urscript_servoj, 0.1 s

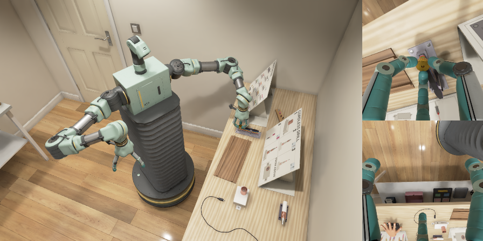R joints 99 67 -82 133 -119 124 114, 342 -302 1067, 0 0 -100, 0 100 0, 142, tips 0 -82 147, 71 41 147, -71 41 147. L joints 53 73 -67 104 -133 97 129, 409 444 858, 0 0 -100, -62 79 0, 21, tips 0 19 147, 16 -9 147, -17 -8 147. Torso joints 394. Base. Camera 1118 -439 2101, -58 36 -73, 59 81 -8
servoj([1.7361, 1.1727, -1.4314, 2.3169, -2.0759, 2.1607, 1.9902]) # right
rq_move(0) # right
set_thumb([0.000, -0.082, 0.147]) # right
set_index([0.071, 0.041, 0.147]) # right
set_middle([-0.071, 0.041, 0.147]) # right
servoj([0.9321, 1.2681, -1.1725, 1.8197, -2.3136, 1.6844, 2.2598]) # left
rq_move(217) # left
set_thumb([0.000, 0.019, 0.147]) # left
set_index([0.016, -0.009, 0.147]) # left
set_middle([-0.017, -0.008, 0.147]) # left
set_torso([0.394])
set_base([0.000, 0.000, 0.0000])

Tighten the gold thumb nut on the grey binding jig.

servoj([1.7362, 1.1718, -1.4316, 2.3161, -2.0760, 2.1610, 1.9900]) # right
servoj([0.9749, 1.2719, -1.2341, 1.8167, -2.2928, 1.6541, 1.7524]) # left
rq_move(251) # left
set_thumb([0.000, -0.002, 0.136]) # left
set_index([-0.006, 0.005, 0.132]) # left
set_middle([0.008, 0.004, 0.131]) # left
set_base([0.000, 0.000, 0.0003])
